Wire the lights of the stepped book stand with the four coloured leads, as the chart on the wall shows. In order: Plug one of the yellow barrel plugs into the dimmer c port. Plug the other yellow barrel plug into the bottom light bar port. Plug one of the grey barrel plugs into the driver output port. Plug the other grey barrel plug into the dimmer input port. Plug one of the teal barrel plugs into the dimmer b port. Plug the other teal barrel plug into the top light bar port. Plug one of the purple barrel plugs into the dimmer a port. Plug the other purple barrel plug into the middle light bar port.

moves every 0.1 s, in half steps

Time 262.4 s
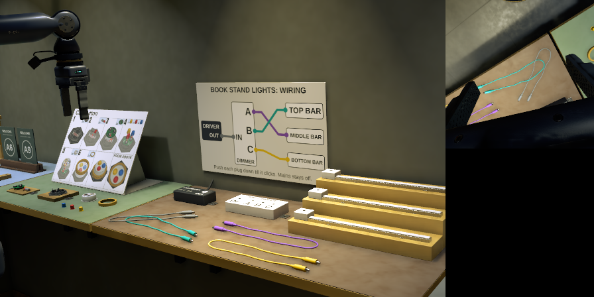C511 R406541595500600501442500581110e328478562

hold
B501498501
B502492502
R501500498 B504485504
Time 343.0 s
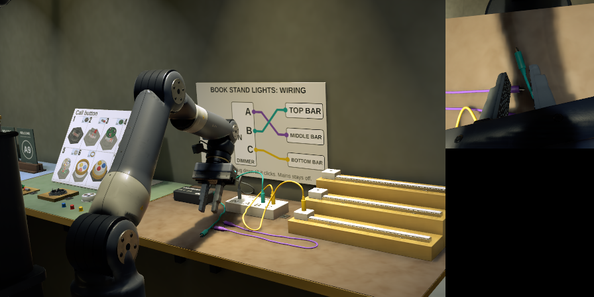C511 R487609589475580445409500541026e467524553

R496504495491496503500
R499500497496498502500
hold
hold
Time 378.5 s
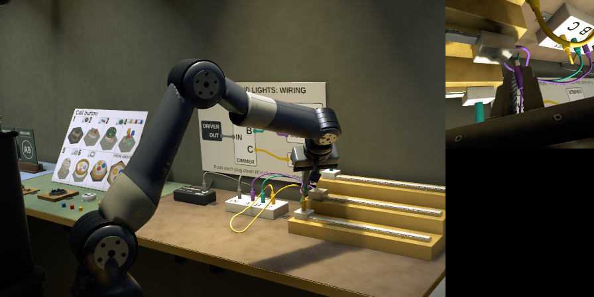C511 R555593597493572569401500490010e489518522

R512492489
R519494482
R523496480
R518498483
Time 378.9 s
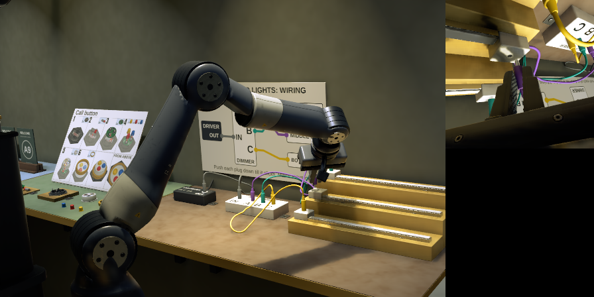C511 R560592594493572569401500490010e491520521

R511498491
hold
hold
hold
R498502496
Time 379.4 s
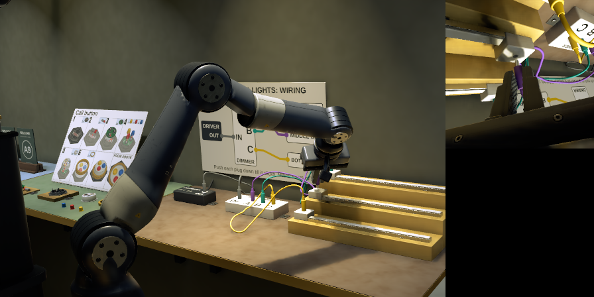C511 R561592593493572569401500490010e492520521

R499506494
R501508496
R499510497
R498512499
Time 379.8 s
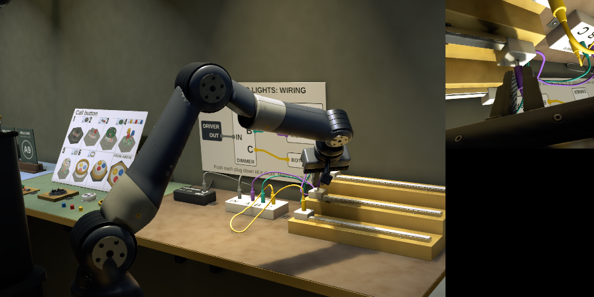C511 R561594592493572569401500490010e493520521

R498514499
R498512499
hold
hold
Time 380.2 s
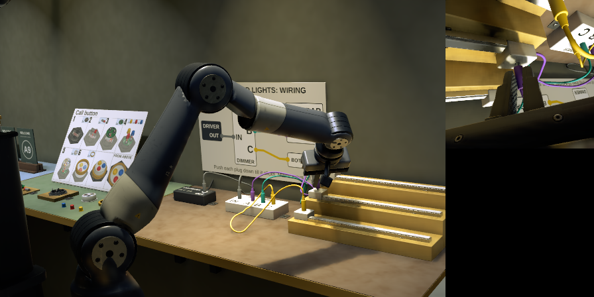C511 R561595592493572569401501490010e493521521

R498514499
R498520499
R498524499
R498524499
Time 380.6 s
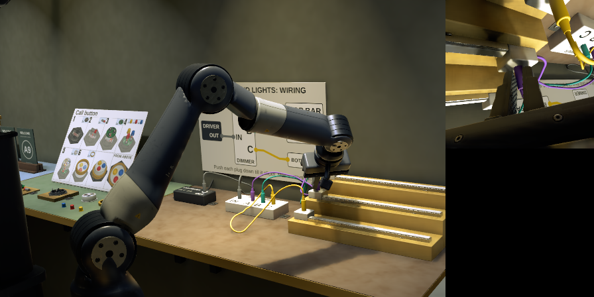C511 R561596592493571570401501490010e493521521

hold
hold
R498508499
R498500499
R498498499
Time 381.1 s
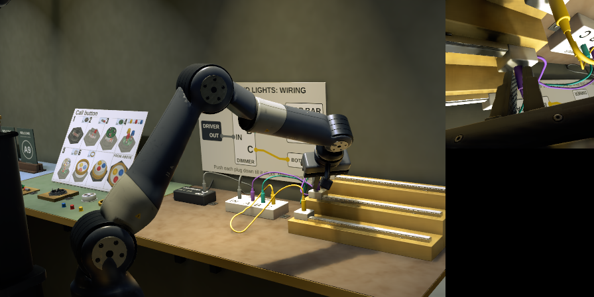C511 R561596592493572569401500490010e493521521

hold
hold
R498498499500500500516
hold
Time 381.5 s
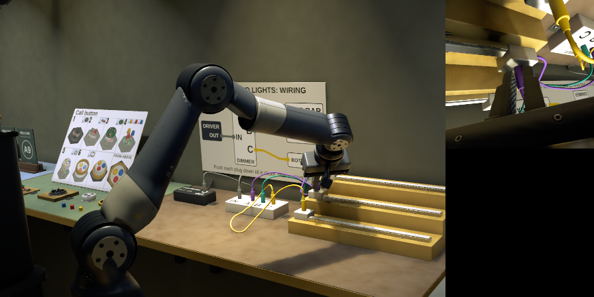C511 R561596592493572569401500490016e493521521

hold
hold
R501490488
R502478472
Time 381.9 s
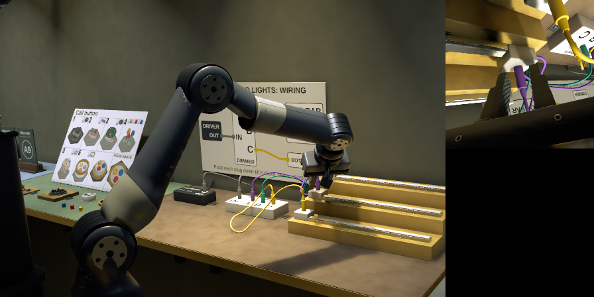C511 R561595591493572569401500490026e493521520

R498466453
R490454433
R476452421
R460456420
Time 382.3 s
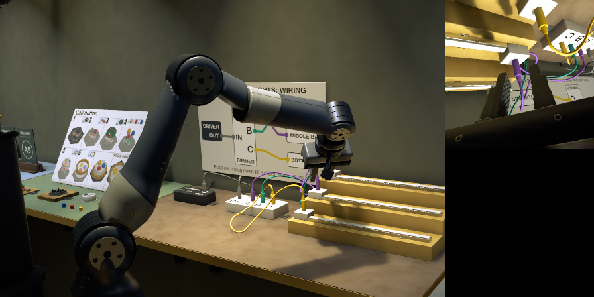C511 R559586578493572569400500490026e487515513

R447464421
R443468423
R444470429499498502500
R452474439
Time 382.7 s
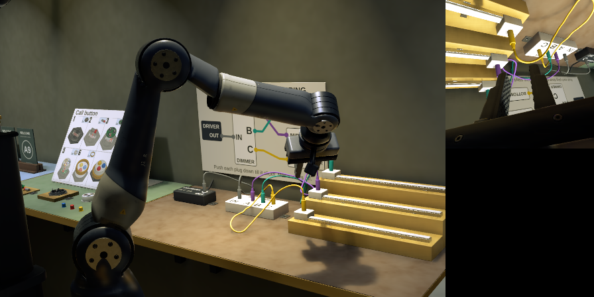C511 R547579562493572569401500490026e474507505

R460480452
R471486464
R483492479
hold
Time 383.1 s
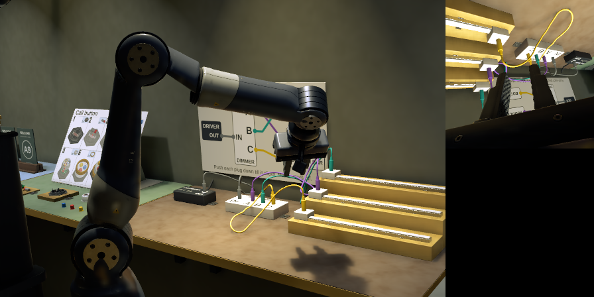C511 R540576554493572569401500490026e466504501

R497500498
hold
hold
hold
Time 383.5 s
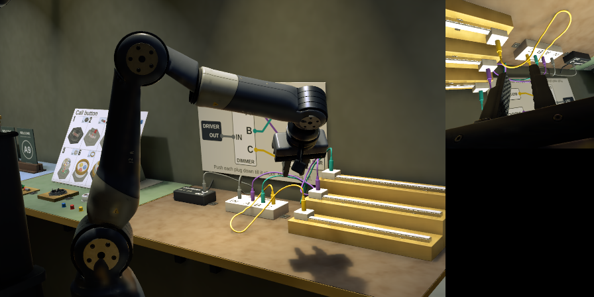C511 R540576553493572569401500489026e466504501

hold
hold
hold
hold
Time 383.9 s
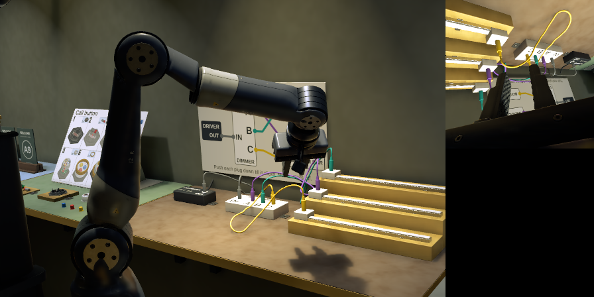C511 R540576553492572569401500489026e466504501

done
